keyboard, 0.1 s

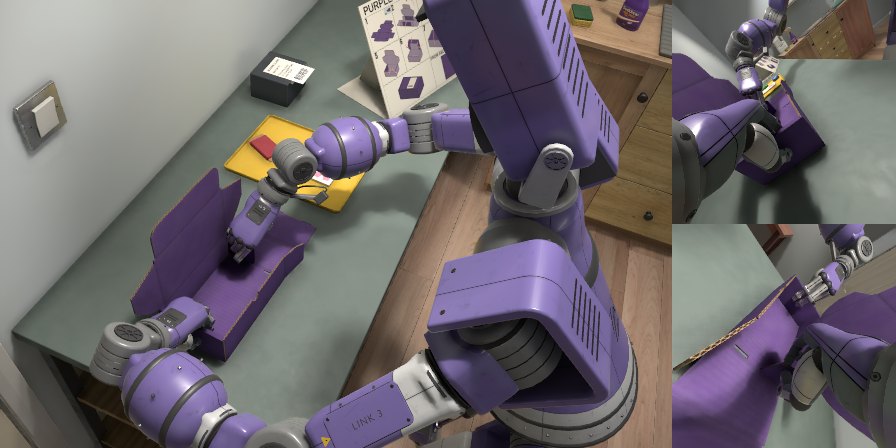R -114 956 759, -32 94 15, -45 -1 -89, 0, tips 16 38 104, 20 53 105, 6 45 62, -10 43 56. L -172 948 549, 7 97 22, -46 23 -86, 3, tips 16 -42 121, 23 -60 126, 5 -60 125, -10 -42 53. Base. Camera 994, 6 75 66, 100 -8 0

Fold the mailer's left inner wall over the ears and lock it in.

L> x3
